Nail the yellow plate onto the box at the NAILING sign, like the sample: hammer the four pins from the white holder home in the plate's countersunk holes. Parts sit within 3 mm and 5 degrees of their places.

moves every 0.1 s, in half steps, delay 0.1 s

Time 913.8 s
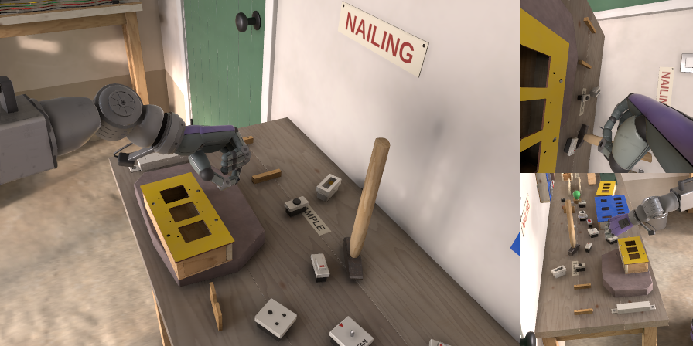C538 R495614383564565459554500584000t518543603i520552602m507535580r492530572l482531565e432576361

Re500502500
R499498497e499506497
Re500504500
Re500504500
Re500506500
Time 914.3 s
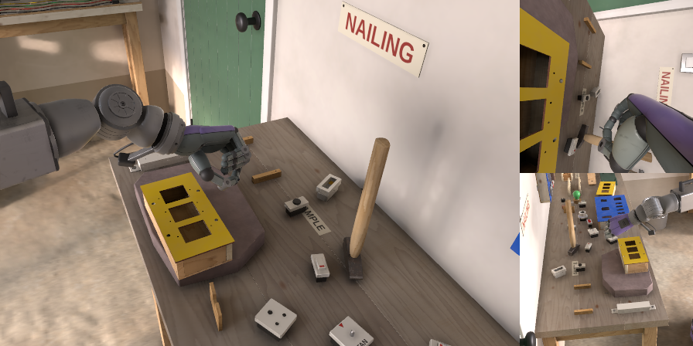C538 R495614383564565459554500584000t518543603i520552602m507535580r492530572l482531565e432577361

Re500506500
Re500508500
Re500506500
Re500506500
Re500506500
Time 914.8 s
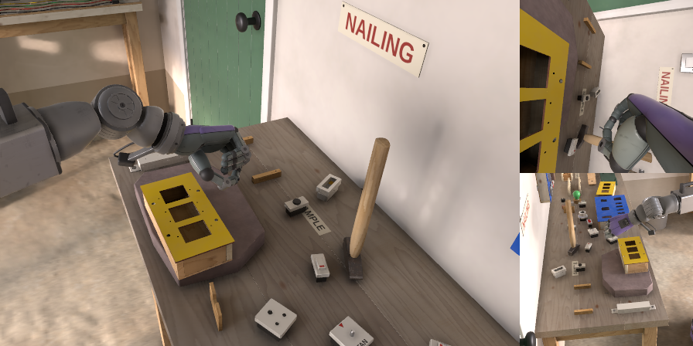C538 R495614383564565459554500584000t518543603i520552602m507535580r492530572l482531565e432579361

Re500508500
Re500508500
Re500508500
Re500508500
Re500508500
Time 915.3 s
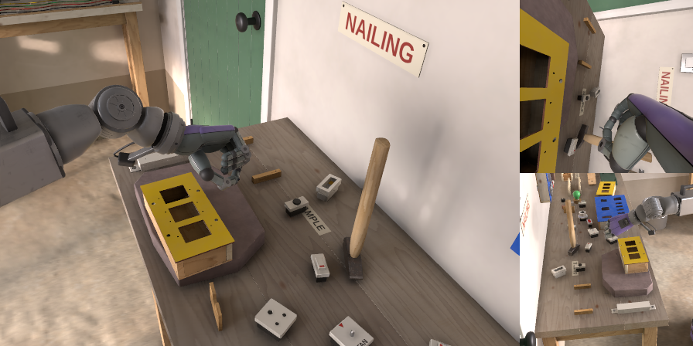C538 R495614383564565459554500584000t518543603i520552602m507535580r492530572l482531565e432580361

Re500508500
Re500508500
Re502508501
Re500508500
Re499506502
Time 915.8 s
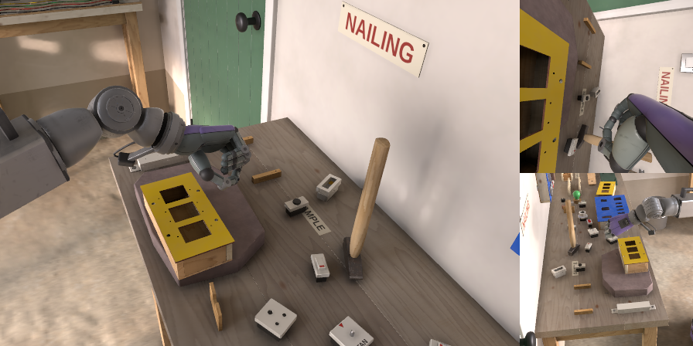C538 R495614383564565459554500584000t518543603i520552602m507535580r492530572l482531565e432582361

Re499506502
hold
R499500497e502506501
Re501506503
hold
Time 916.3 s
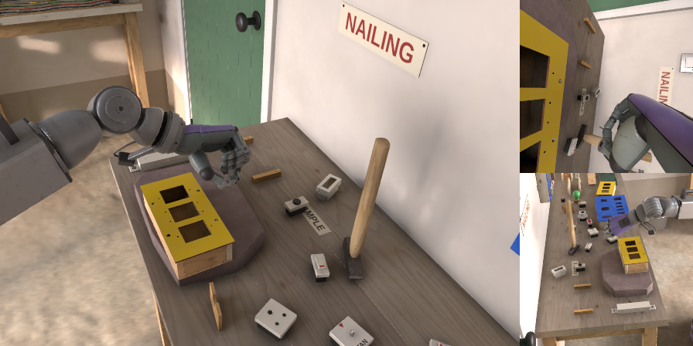C538 R495614383564565459554500584000t518543603i520552602m507535580r492530572l482531565e432583362

hold
hold
hold
hold
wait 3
R496502495497500493500
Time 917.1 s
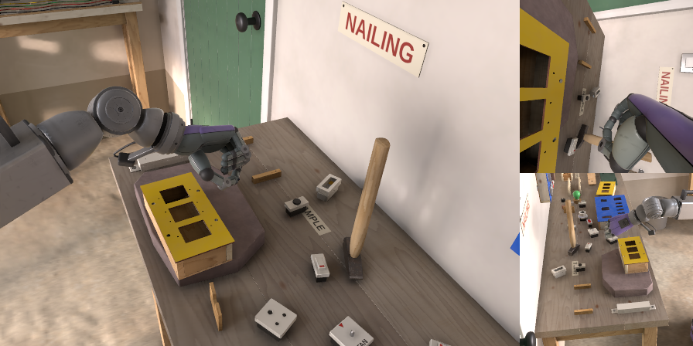C538 R495614383564565459554500584000t518543603i520552602m507535580r492530572l482531565e432584362

R493504493492500487500
R488508490485500478500
R485508486483500472500
R482510483482500469500
R482510483482500469500
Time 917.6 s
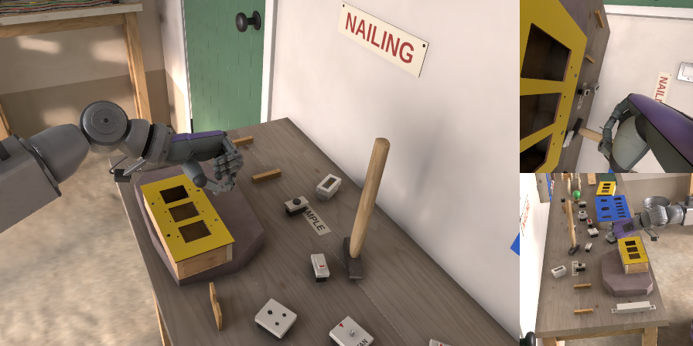C538 R493615381573549453554500584000t518543603i520552602m507535580r492530572l482531565e426590362

R484512485480500468500
R484512485480500468500
R482518483483500475500
R483522486487500480500
R484526487492500487500
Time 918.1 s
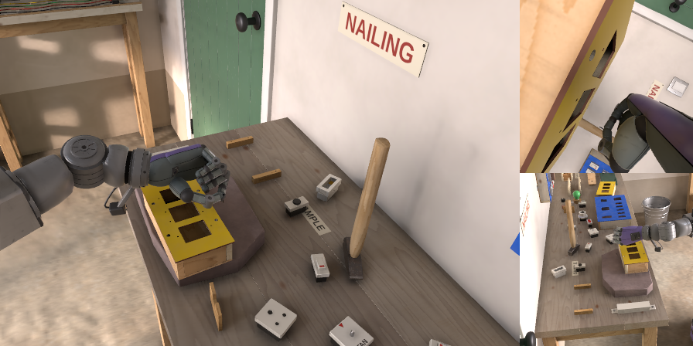C538 R489618377582523448553500585000t518543603i520552602m507535580r492530572l482531565e418603361

R488528490
R491524492
R492520495
R495510497
R498504496
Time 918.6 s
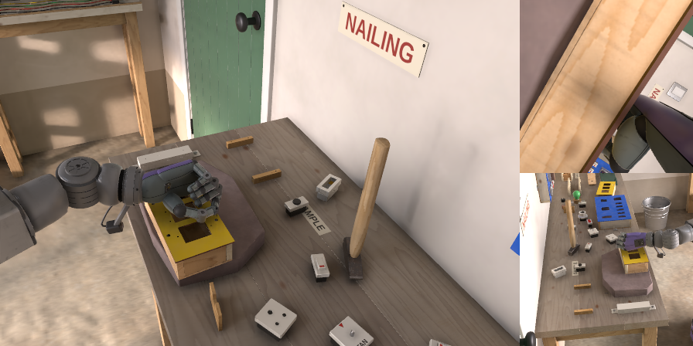C538 R486624376583518447553500585000t518543603i520552602m507535580r492530572l482531565e414611359

hold
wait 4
R499500497
R499504497e500506500
R499506497
hold
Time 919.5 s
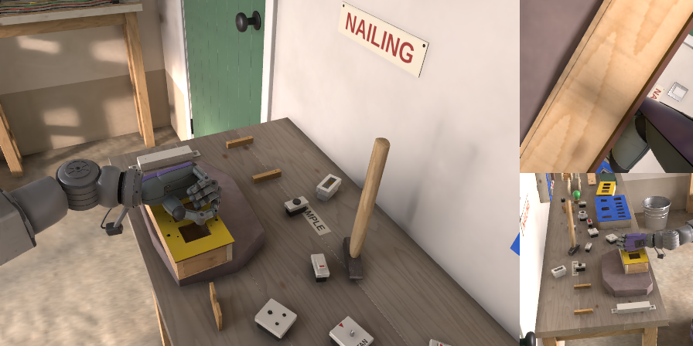C538 R486625376583518447554500584000t518543603i520552602m507535580r492530572l482531565e414612359

Rt500503499i500497498
Ri501496497
Rt501504498m500499500
Rm500499499
Ri501495497r500499498l501501500
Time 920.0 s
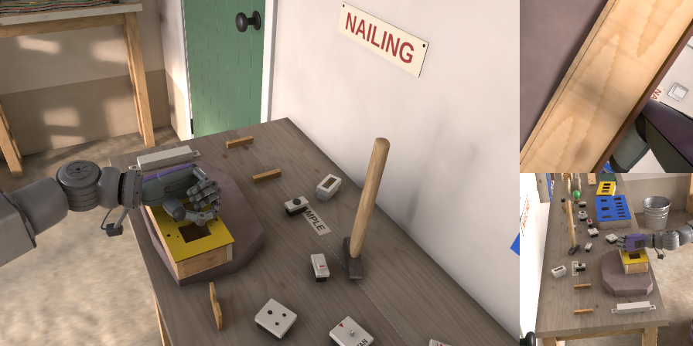C538 R486625376583518447554500584000t518543603i520552602m507534580r492530572l482531565e414613359

hold
Rt500505497i500495496
Rt500503499i498497498l501500500
Rt500502499i498498498r499500500l501500501
Rm499501501r500500501l501500502
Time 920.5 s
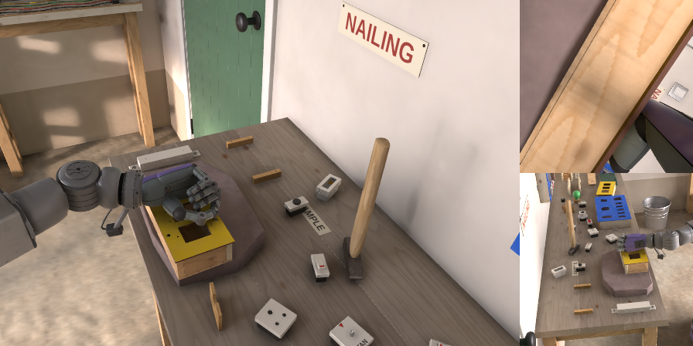C538 R486625376583518447554500584000t517543603i521551602m507534579r492530571l482531564e414613359

hold
R501500498e502502501
R501502498
hold
R499500497
hold
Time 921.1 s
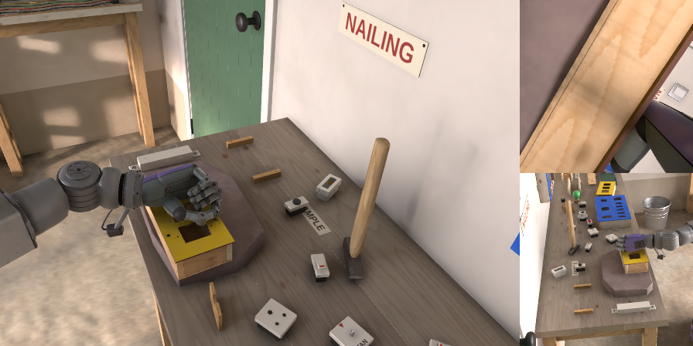C538 R486626376583518447553500584000t516543603i521552603m506535580r492530573l483531565e414613359

hold
hold
hold
hold
hold
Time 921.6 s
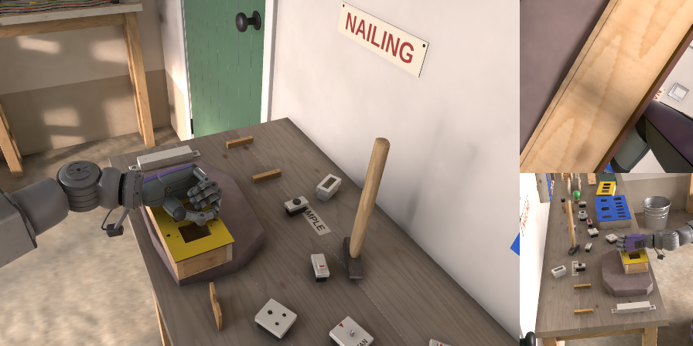C538 R486626376583518447554500584000t516543603i521552603m506535580r492530573l483531565e414613359

hold
R499498497
R499492497
R499488497e500490500
hold
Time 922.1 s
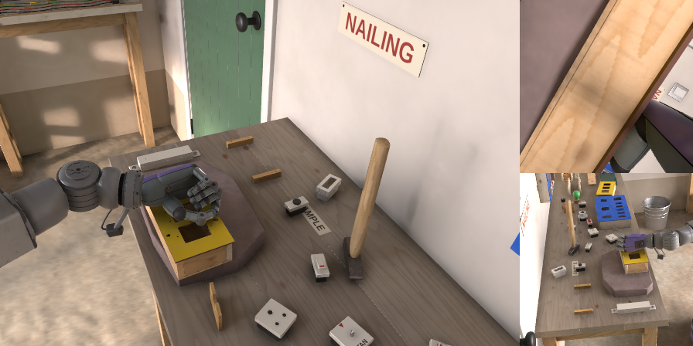C538 R486625376583518447554500584000t516543603i521552603m506535580r492530573l483531565e414613359

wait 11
Rm500500501l501498501
hold
hold
hold
hold
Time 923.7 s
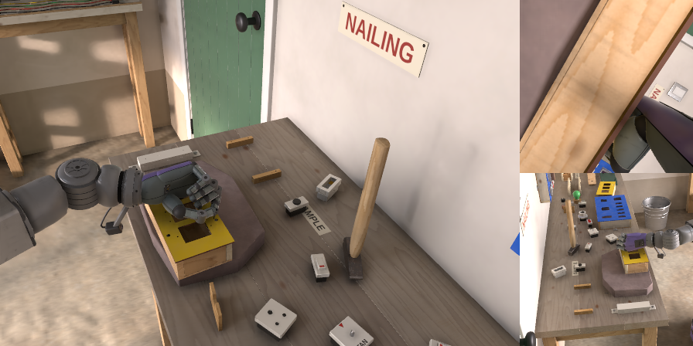C538 R486624376583518447554500584000t516543603i521552602m506535581r492530573l483529566e414612359

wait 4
R501488498
R504478501
R509462501
R514452504
R520444506
R523444508
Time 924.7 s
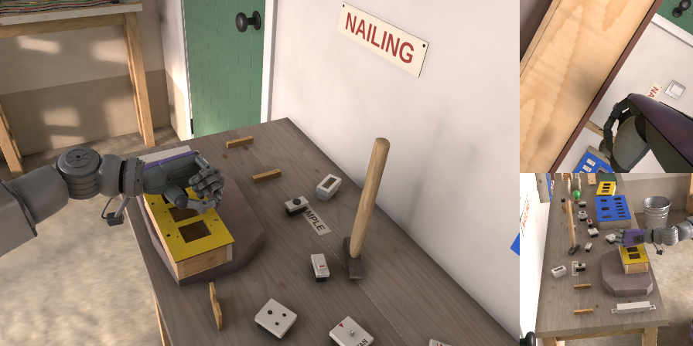C538 R488618377583518447554500584000t516543603i521552602m506535581r492530573l483529566e415606360

R519454508
R511468505
R504484501
hold
hold
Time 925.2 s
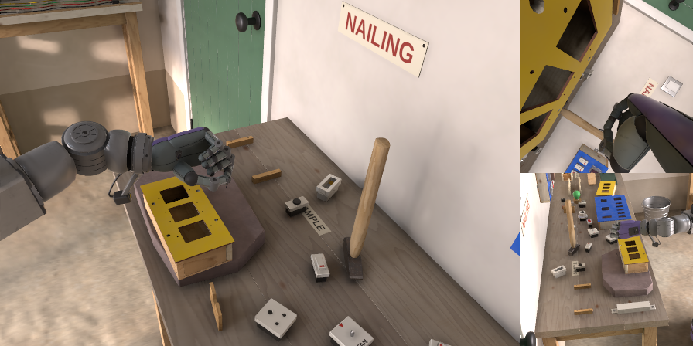C538 R492609379583518447554500584000t516543603i521552602m506535581r492530573l483529566e419599362

hold
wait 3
R491498499
R477496502
R453496505
R435494508
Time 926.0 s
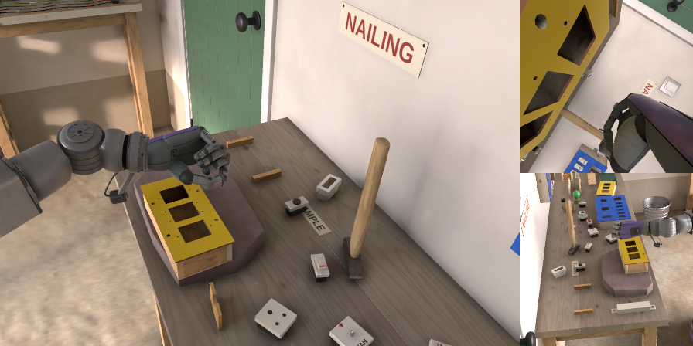C538 R489609379583518447553500585000t516543603i521552602m506535581r492530573l483529566e417599362

R424494510
R423496512502502497500
R429506510507508490500
R434514509513512484500
R447520508516516479500
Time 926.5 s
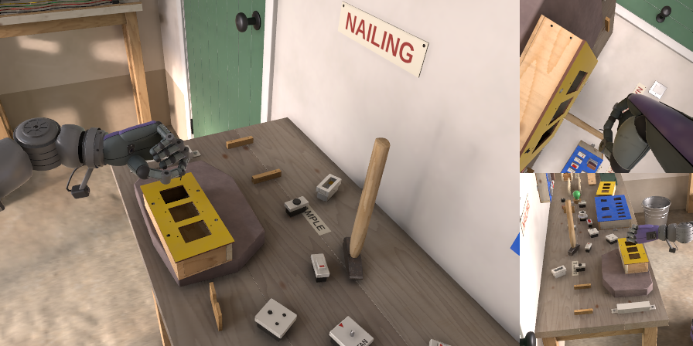C538 R471609382582516446556495583000t516543603i521552602m506535581r492530573l483529566e402600364

R457522507518518476500
R462524506519520474500
R463526505519518474500
R466528504517516478500
R473532504515514481500
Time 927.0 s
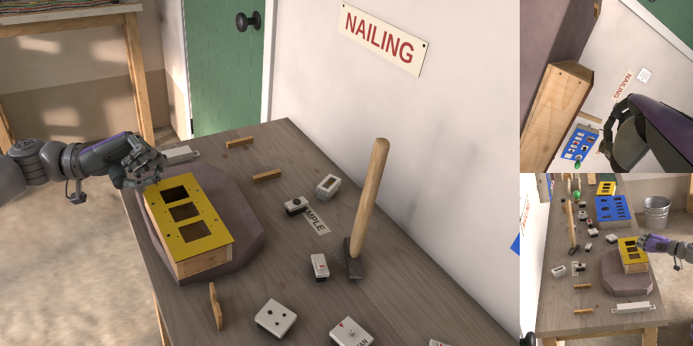C538 R460615384576509436563470571000t516543603i521552602m506535581r492530573l483529566e392613372

R484532502508510488500
R494532501
R498526499
R499522497
R499514497
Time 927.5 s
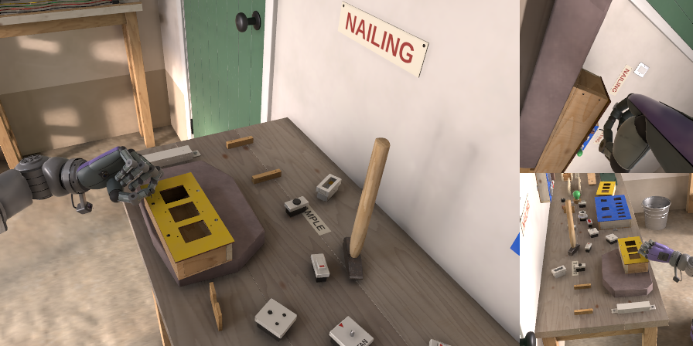C538 R457623384573506432565462566000t516543603i521552602m506535581r492530573l483529566e390623376

R501504498502500501500
hold
hold
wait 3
R501500498
R501502498
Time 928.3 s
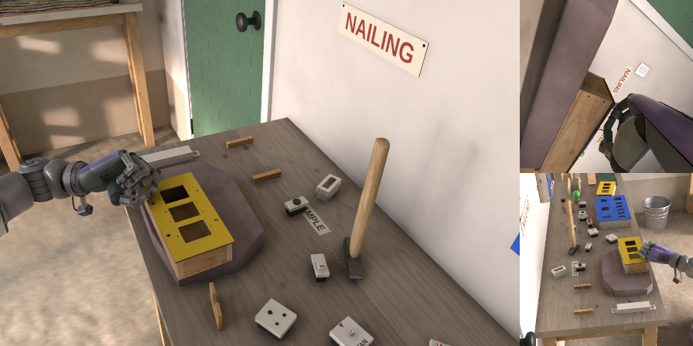C538 R457624384573507432565462566000t516543603i521552602m506535581r492530573l483529566e390624376

R501502498
hold
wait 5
R500500500
R500502500
hold
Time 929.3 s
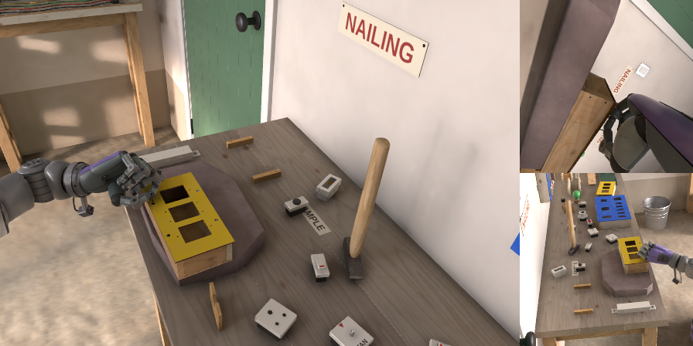C538 R457624385573507432565462566000t516543603i521552602m506535581r492530573l483529566e391625376

hold
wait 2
R499502497
R499504497e500506500
hold
hold
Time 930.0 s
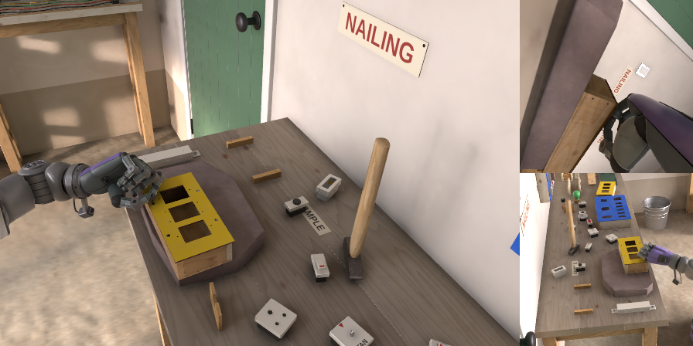C538 R457625385573507432565462566000t516543603i521552603m506535581r492530573l483529566e391626376

hold
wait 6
R501494498
R501488498
R501486498
R499486497
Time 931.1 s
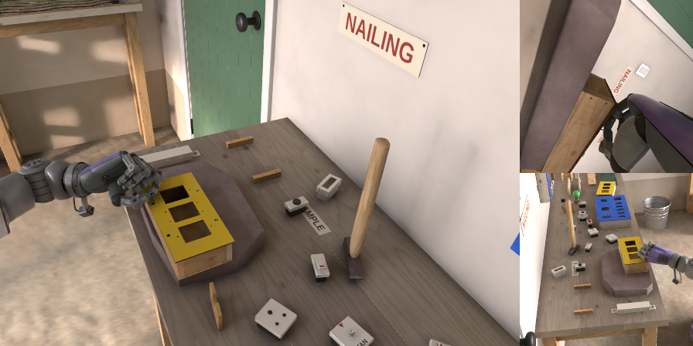C538 R457624385573507432565463566000t517543603i521552602m506535581r492530573l483529566e391625376

hold
hold
hold
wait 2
R499496497499500502500
R499496497499500504500
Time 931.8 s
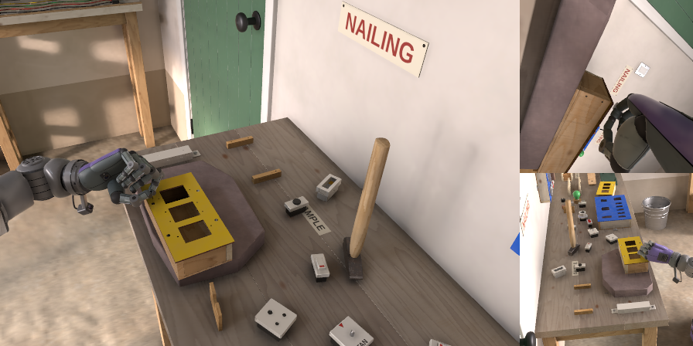C538 R457623385573507432565463566000t517543603i521552602m506535581r492530573l483529566e391624376

R499496497498500506500
R501498498499500504500
R501498498501500503500
hold
hold
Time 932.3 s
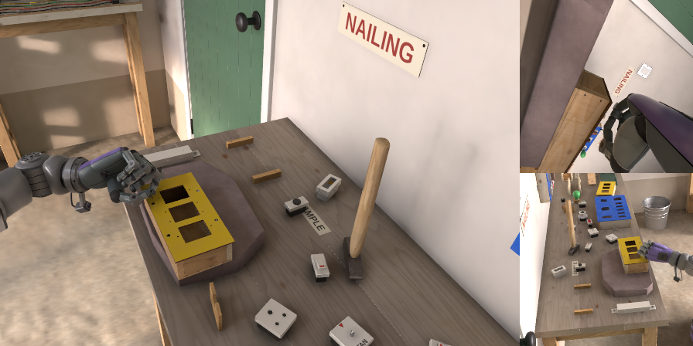C538 R457623385573509432566465566000t517543603i521552602m506535581r492530573l483529566e391622376

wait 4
R498524499
R498542499
R498528499
R501496498
R501488498
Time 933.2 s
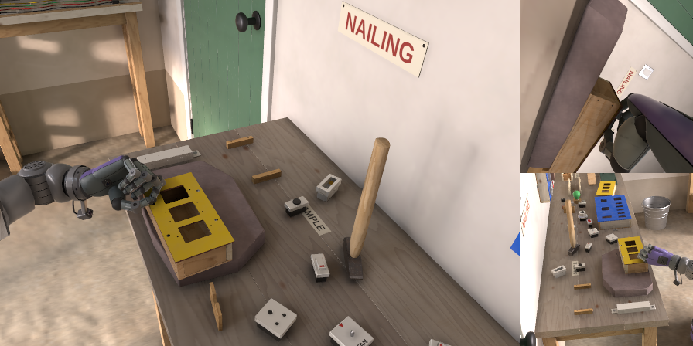C538 R457628385573509432566465566000t516543603i521552602m506535581r492530573l483529566e390626376

hold
hold
hold
R499484497
R501470498
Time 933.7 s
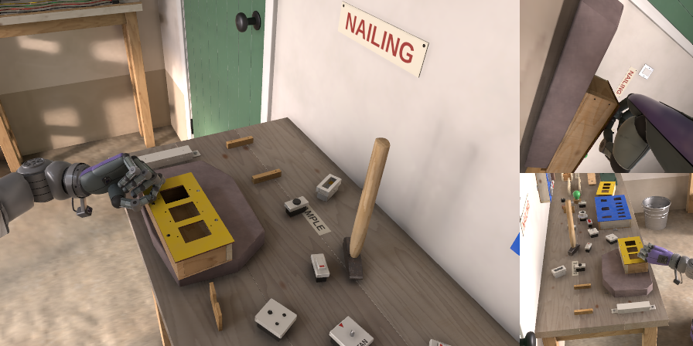C538 R457626385573509432566465566000t516543603i521552602m506535581r492530573l483529566e390625376

R506456509
R515450524
R526450544
R536458557501498503500
R545468559501494510500
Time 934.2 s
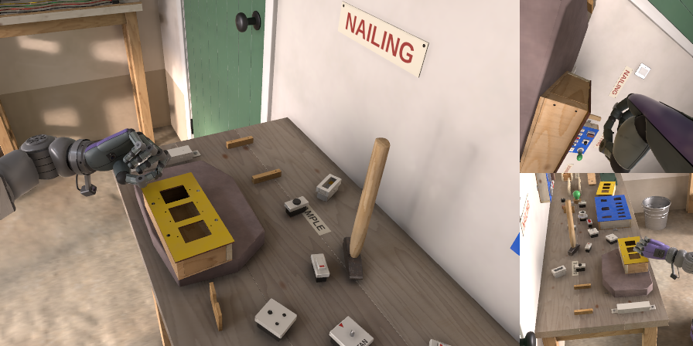C538 R461615391573510432566465566000t516543603i521552602m506535581r492530573l483529566e393617381

R549474549502490518500
R547482531505486529500
R543492514506482535500
R540498505506480538500
R538500501507482536500
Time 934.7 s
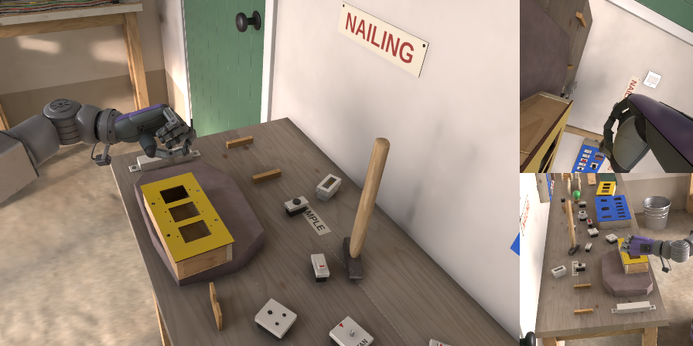C538 R472612401575527440566478572000t516543603i521552602m506535581r492530573l483529566e403604388

R537498503507482536500
R537498503506482538500
R538498504506482538500
R538498504507482536500
R533500500506484530500
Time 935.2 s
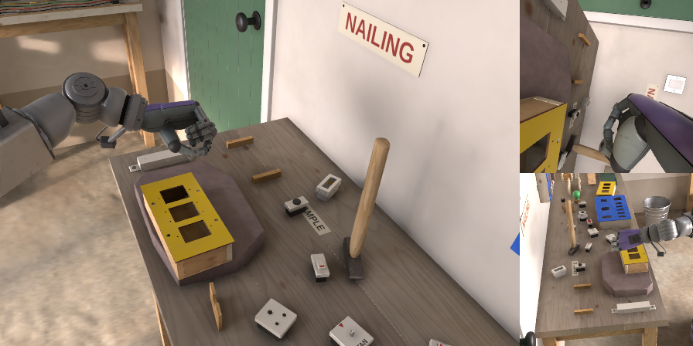C538 R482613403570553453559494581000t516543603i521552602m506535581r492530573l483529566e415591383

R524500499503488524500
R513500499503494514500
hold
hold
hold
hold
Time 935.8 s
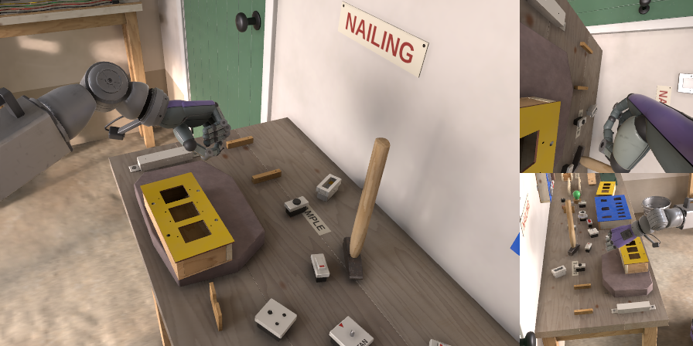C538 R486614403565564459554499584000t516543603i521552602m506535581r492530573l483529566e425584380

Re500500500
Re500498500
hold
R499500497e500498500
hold
Re500496500
